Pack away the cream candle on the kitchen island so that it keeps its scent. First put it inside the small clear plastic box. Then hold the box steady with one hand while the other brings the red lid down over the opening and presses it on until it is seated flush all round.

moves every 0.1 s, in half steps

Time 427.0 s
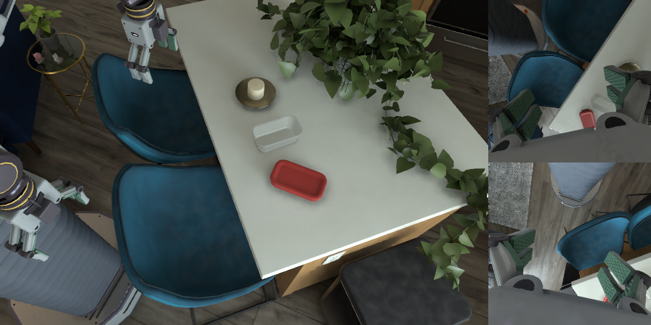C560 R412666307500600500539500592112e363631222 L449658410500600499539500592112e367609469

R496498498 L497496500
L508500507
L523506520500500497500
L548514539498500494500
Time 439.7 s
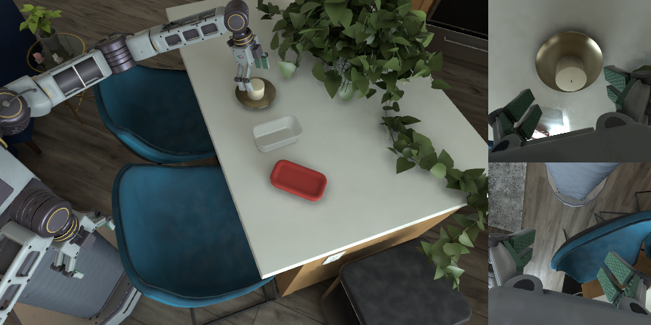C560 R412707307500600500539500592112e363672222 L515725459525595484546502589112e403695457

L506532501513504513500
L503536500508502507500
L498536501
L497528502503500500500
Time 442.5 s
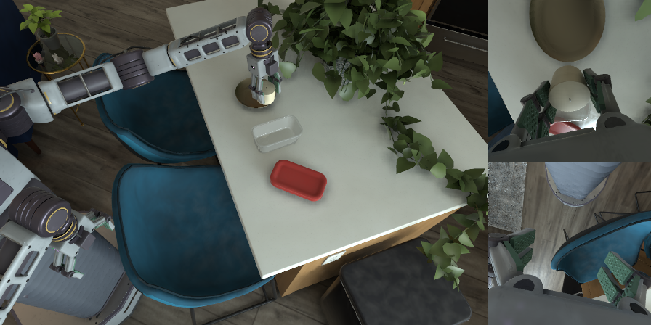C560 R412707307500600500539500592112e363672222 L524717435514598484579498562058e420691437

L530494395500532497500
L526494403500528497500
L522494414500526497500
L515494438502520499500
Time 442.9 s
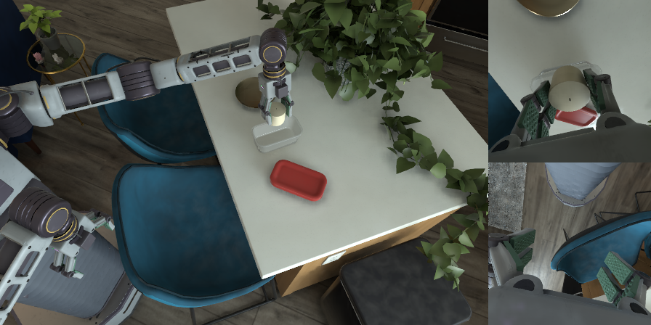C560 R412707307500600500539500592112e363672222 L531717415511598482590497543058e426688423

L508494458500514497500
L501494479
hold
hold
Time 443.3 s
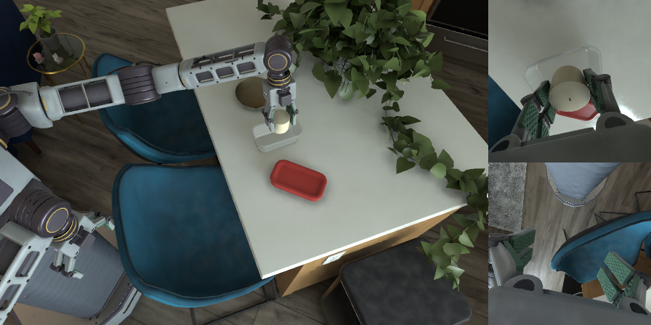C560 R412707307500600500539500592112e363672222 L533717409511598481593496537058e428686418

hold
L493516498500500503500
L493536498
L495548496500500503500
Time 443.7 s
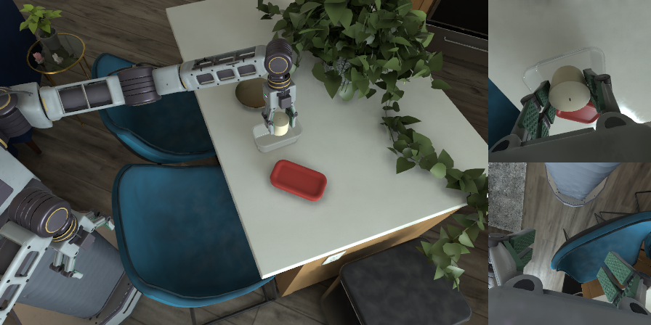C560 R412707307500600500539500592112e363672222 L533720409510598481593498537058e428688418

L494552499500500503500
L493548498500500503500
L493538498
L493528498
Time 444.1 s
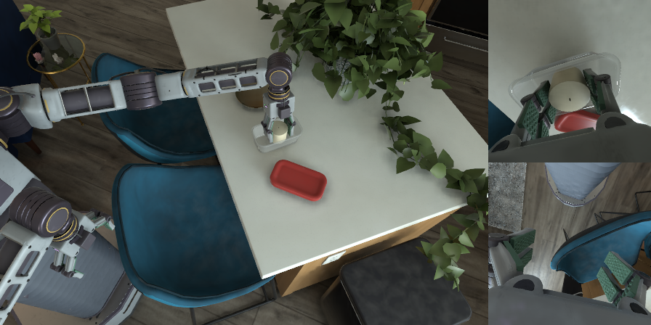C560 R412707307500600500539500592112e363672222 L533733409508598481593500537058e428692418

L494518499500498500520
L494508499
hold
L493496498
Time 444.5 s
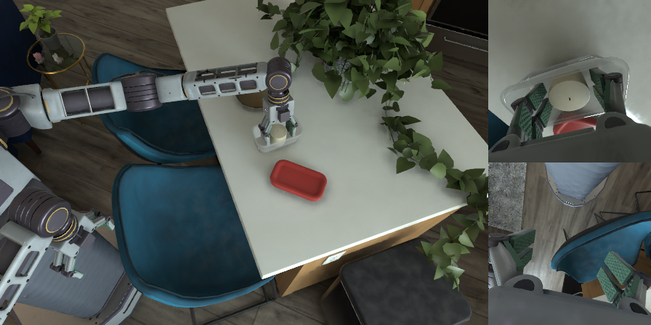C560 R412707307500600500539500592112e363672222 L533736409508598481593500538078e428693418

hold
hold
hold
L494470499
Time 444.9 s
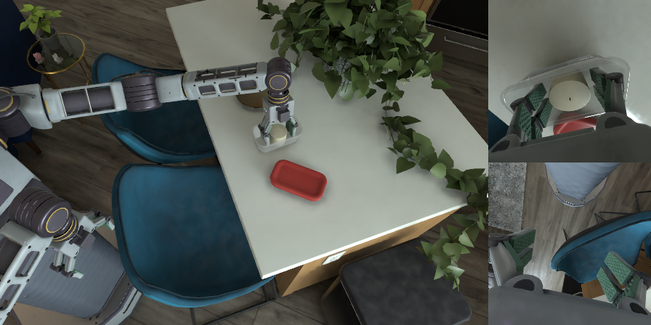C560 R412707307500600500539500592112e363672222 L533735409507598481593500538078e428694418

L494446499
L492442496499502498500
L492454496499496498534
L493472498501472502500
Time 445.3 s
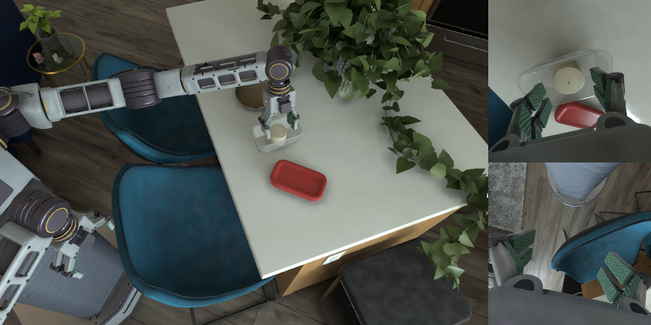C560 R412707307500600500539500592112e363672222 L533726409508598480592500538079e428689417

L493486498502446503500
L493496498502432503500
L494496499501428504500e495512506
L496494498501426504500
